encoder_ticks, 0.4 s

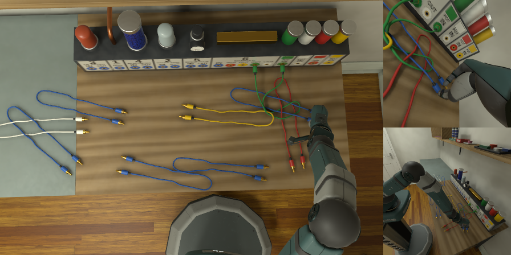R joints 16 47 105 -14 -18, 639 -164 40, 5 -21 -98, 100 -3 6, 5, tips 15 32 125, 15 61 126, 6 44 74. Torso joints 710. Base. Camera 366 235 1276, 13 2 -99, 19 -98 1
2232,2587,3239,1890,1839,5,15,32,125,15,61,126,6,44,74,710,0,0,2048

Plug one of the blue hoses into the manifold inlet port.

2233,2605,3228,1892,1872,0,15,41,123,17,51,124,6,44,73,710,0,0,2048
